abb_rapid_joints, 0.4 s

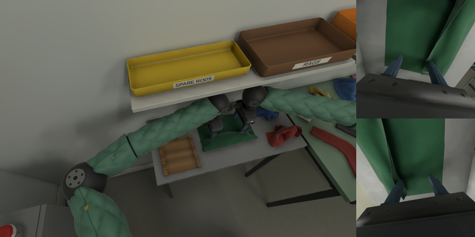R joints 88 42 -87 106 88 -92 -28, 759 -147 34, 0 0 -100, 100 3 0, 66. L joints 90 29 -89 102 89 -91 -15, 754 3 34, 0 0 -100, -100 -3 0, 66. Torso joints 457. Base. Camera 417 211 748, 52 -9 -85, -21 -98 -3
T_ROB_R: MoveAbsJ [87.7,42.2,-86.6,106.1,88.4,-91.9,-27.9], vmax, fine, tool0;
T_ROB_R: g_MoveTo 65.7;
T_ROB_L: MoveAbsJ [89.8,28.7,-89.3,101.6,89.5,-90.6,-15.4], vmax, fine, tool0;
T_ROB_L: g_MoveTo 65.8;
Set_torso [456.8];
Set_base [0.0,0.0,0.0];

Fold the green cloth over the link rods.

T_ROB_R: MoveAbsJ [86.9,42.0,-86.9,105.5,87.6,-91.2,-28.3], vmax, fine, tool0;
T_ROB_L: MoveAbsJ [89.0,28.5,-89.6,101.0,88.6,-90.0,-15.9], vmax, fine, tool0;
Set_base [-0.1,0.0,0.0];
